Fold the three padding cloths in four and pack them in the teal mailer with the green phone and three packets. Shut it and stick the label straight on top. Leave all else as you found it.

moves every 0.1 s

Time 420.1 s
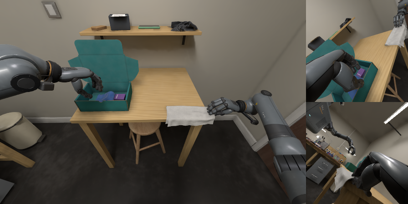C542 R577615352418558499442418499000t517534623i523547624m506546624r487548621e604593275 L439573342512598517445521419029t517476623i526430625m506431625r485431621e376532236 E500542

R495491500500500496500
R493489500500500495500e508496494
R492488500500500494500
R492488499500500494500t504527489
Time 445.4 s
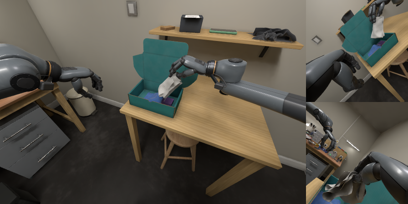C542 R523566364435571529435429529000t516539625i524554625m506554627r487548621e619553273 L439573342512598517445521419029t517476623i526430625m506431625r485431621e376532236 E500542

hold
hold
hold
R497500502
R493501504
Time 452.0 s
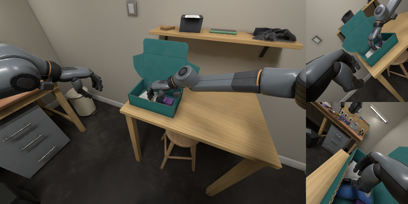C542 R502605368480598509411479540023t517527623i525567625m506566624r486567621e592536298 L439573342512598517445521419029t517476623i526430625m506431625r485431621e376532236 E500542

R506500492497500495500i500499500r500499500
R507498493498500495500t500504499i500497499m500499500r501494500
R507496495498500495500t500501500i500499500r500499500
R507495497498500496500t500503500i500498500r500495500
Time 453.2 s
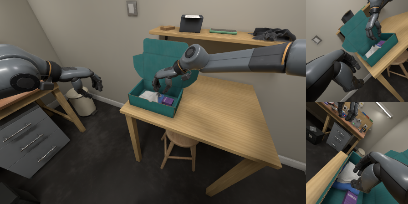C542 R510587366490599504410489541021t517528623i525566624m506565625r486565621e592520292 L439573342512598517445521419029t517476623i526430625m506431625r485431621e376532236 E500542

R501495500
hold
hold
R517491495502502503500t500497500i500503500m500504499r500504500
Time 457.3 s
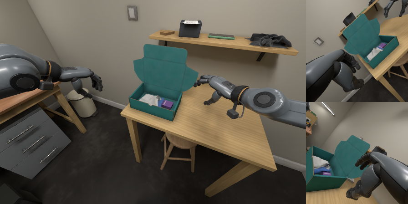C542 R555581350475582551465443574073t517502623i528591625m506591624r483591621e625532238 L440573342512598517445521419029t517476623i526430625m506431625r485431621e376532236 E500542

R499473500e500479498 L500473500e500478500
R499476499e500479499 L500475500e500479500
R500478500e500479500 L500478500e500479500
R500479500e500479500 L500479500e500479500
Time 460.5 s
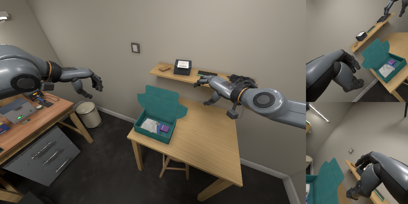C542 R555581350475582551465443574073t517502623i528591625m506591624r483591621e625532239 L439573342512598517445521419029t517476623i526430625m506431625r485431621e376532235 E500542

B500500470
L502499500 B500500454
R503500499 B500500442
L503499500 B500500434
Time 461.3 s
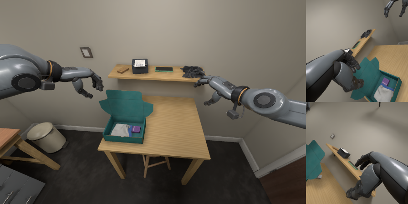C542 R555581349475582551465443574073t517502623i528591625m506591624r483591621e624532241 L440573342512598517445521419029t517476623i526430625m506431625r485431621e376531233 E500542

R500500500 B500500454
B500500468
R499500500 L498500499 B500500484
R497499500 L497500499
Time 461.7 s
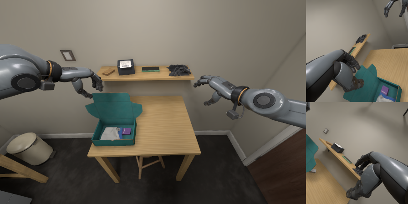C542 R555581349474582551465443574073t517502623i528591625m506591624r483591621e624532238 L440573342511598517445520419029t517476623i526430625m506431625r485431621e376531236 E500542

hold
R499500500
L500500500
hold
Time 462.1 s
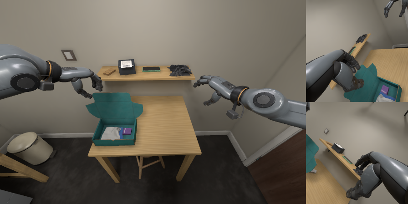C542 R555581349475582551464443574073t517502623i528591625m506591624r483591621e625532238 L440573342512598517445521419029t517476623i526430625m506431625r485431621e376532236 E500542

hold
hold
hold
R507502519499502500500t500498500i500503500m500503500r500503500 L516501511501499499500t500504500i500497500m500496500r500496500
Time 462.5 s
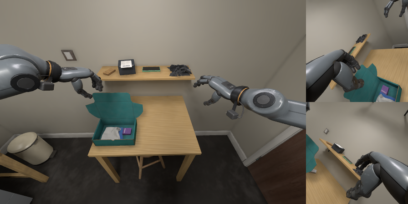C542 R555581350475582551465443574073t517502623i528591625m506591624r483591621e625532238 L440573342512598517445521419029t517476623i526430625m506431625r485431621e376532236 E500542

R516504538498504499500 L535501522503498498500t500509500i501491500m500490500r499490500
R520506547497505499500m500502500 L544503528503498498500t500514500i501486500m500486500r499489500
R521507548497505499500 L545504528503498498500t500513500i501487500m500487500r499488500
R520506546498505499500 L543502526504498498500t500509500r499491500
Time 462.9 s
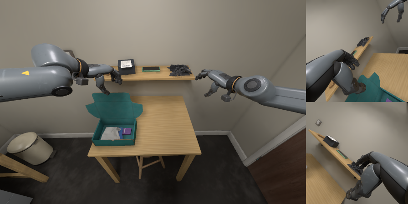C542 R563584370480585549469447579078t517500623i528594625m506594624r483594621e622531251 L458575353513597522449525418058t517490623i527416625m506416625r484417621e381521251 E500542

R518505544498505499500 L541501523504498498500
R518504543498506499500 L541501522504498497500
R519504544498506499500 L542502524504498497500
R519505546499505499500 L543502526504498497500
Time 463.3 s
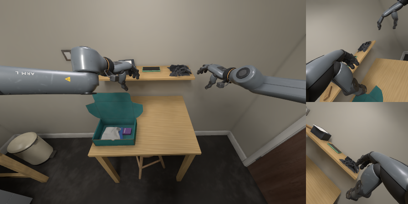C542 R571586389484587547475450583078t517500623i528594625m506594624r483594621e619534267 L476575365515595527452531418062t517493623i527414625m506414625r484413621e391517270 E500542

R520507546498505498500 L542502527504497497500t500502500i500498500m500498500r500498500
R520506545498506498500 L538505528504496497500t500508500i501493500m500492500r499493500
R518503542499505499500 L533507530504494498500i501493500
R511502525499503499500 L530508531504493498500
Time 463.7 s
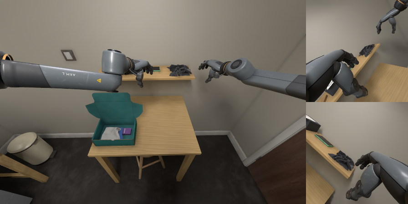C542 R578588406488588546480453586078t517500623i528594625m506594624r483594621e612540280 L490578375516593532457536417074t517498624i528408625m506408625r483408621e401522286 E500542

R504500508 L531508531504493498500
R501498500501501500500 L532508531504493498500e534515529
L532508530504493498500e536515526
R501500499 L531508531505493498500r500499500e538517524
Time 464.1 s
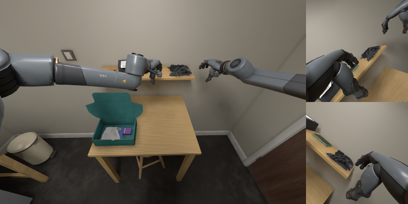C542 R579588408489588546481453586078t517500623i528594625m506594624r483594621e611540282 L505582391515591539468541415078t517501623i528407625m506406625r483407621e416528299 E500542

L530509532505493499500
L530509533504493499500
L528508530504493498500
L518504518
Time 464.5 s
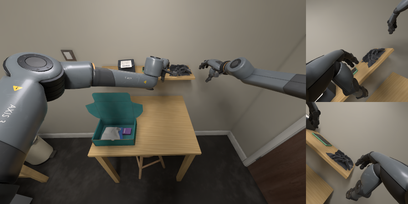C542 R579588408490588546481453586078t517500623i528594625m506594624r483594621e611540282 L518586404512589544477546414078t517501623i528407625m506406625r483406621e433536307 E500542

hold
L499499500501499500500
hold
hold
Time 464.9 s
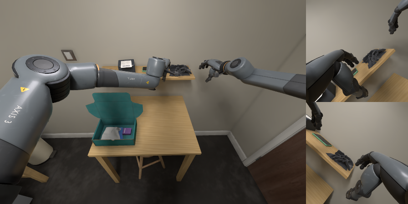C542 R579588408490588546481453586078t517500623i528594625m506594624r483594621e611540282 L518586405512588546478547415078t517501623i528407625m506406625r483406621e436538308 E500542

hold
hold
hold
R500500500 L499499500
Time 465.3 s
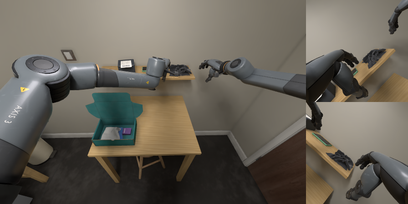C542 R579588408489588546481453586078t517500623i528594625m506594624r483594621e611540282 L518586405512588546478547415078t517501623i528407625m506406625r483406621e436538307 E500542

hold
hold
hold
L501500500 B501500500
B509500500
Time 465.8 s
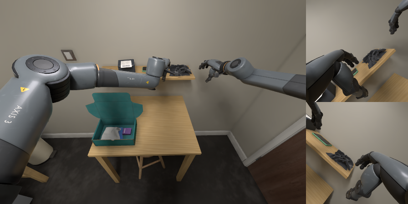C542 R580588408489588546481453586078t517500623i528594625m506594624r483594621e611541282 L518586405512588546478547415078t517501623i528407625m506406625r483406621e436538308 E500542

B522500500
B534500500
B541500500
B541500500
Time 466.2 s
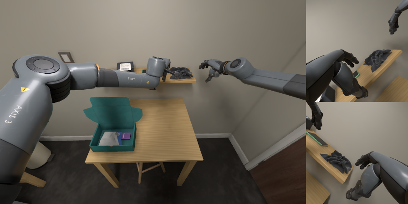C542 R580588409489588546481453586078t517500623i528594625m506594624r483594621e611541283 L518585405512588546478547415078t517501623i528407625m506406625r483406621e436538308 E500542

B533500500
B519500500
hold
hold
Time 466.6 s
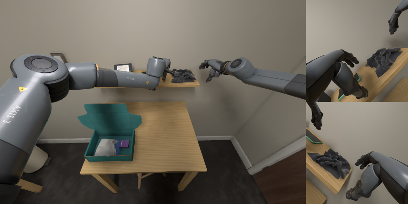C543 R580590406489589545481454587078t517500623i528594625m506594624r483594621e611539274 L518588402512589544478546414078t517501623i528407625m506406625r483406621e435537301 E500542

hold
hold
hold
hold
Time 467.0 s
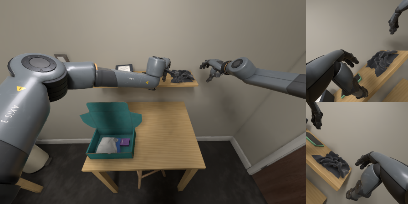C542 R580586408489588547481452585078t517500623i528594625m506594624r483594621e611540284 L518583405512588547478548415078t517501623i528407625m506406625r483406621e435537311 E500542

hold
hold
hold
hold
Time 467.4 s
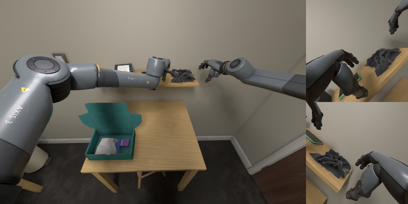C543 R579590408489589545481454586078t517500623i528594625m506594624r483594621e611540280 L518587405512589545478546414078t517501623i528407625m506406625r483406621e436538305 E500542

R498498492502499500500t500495500i500505500m500505500r500505500 L501499492502500500500t500505500i501495500m500495500r500495500
R496505497503498501500t500492500i501508500m500508500r499508500 L502507497503501499500t500508500m500492500r499492500
R496513503504498501500 L504515503504502499500i500496501
R497515505505498501500 L505517505504502499500i500496500
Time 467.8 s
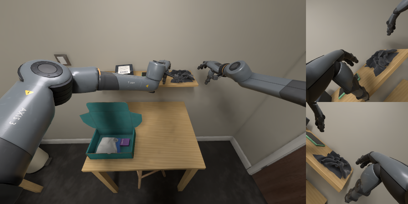C542 R578591409488586549479450584093t516492623i529602625m506601625r483601621e612546282 L519589405513586549477550417092t517508623i528401625m506399625r483399621e436542309 E500542

R496514501505497502500 L507516502505502498500
R495511497506497502500 L507514498506502498500
R494511497507497502500 L507515497507502498500
R493514499508497502500 L506516499508503497500
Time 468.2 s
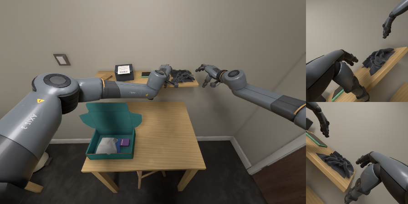C542 R576596409483582555477442578094t516492623i529602625m506602624r482602621e613562280 L522595406517581556476558422094t517509623i529399625m506398625r482398621e436551309 E500542

R493517501508497502500 L507519501507503497500e503523500
R494517502507496502500 L507520503507503498500
R493515501507496503500 L508518501507503498500
R493514500508497503500 L507516500508502497500
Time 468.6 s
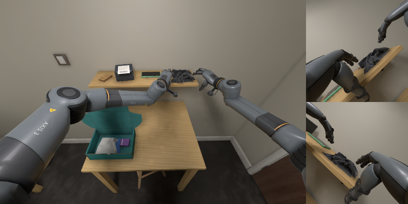C542 R572603409477575563475433570094t516492623i529602625m506602624r482602621e609583277 L526603406522574563475567430094t517509623i529399625m506398625r482398621e438561308 E500542

R492514501508497503500 L507514501508502497500
R492514504508497503500 L506515503507503497500
R492513506508497503500 L506514505507503497500
R492513507507498502500 L506514507507502497500
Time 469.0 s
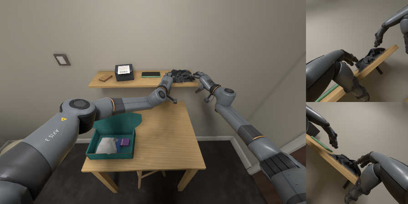C542 R569609411471565570475424560094t516492623i529602625m506602624r482602621e597599277 L529609408528566570476575439094t517509623i529399625m506398625r482398621e442571307 E500542

R493511508506498502500 L506511507506502498500
R493509507505498502500 L505509505506502498500
R493507505505498502500 L504507504505501498500
R494506504504499502500 L503506504503501498500
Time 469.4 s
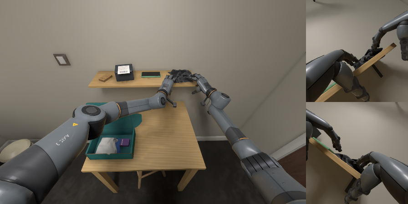C542 R566613414466558574475419553094t516492623i529602625m506602624r482602621e586604280 L532613411532558575477581446094t517509623i529399625m506398625r482398621e449576306 E500542

R497503503 L502503502502501499500
R499500501
L500499500
hold
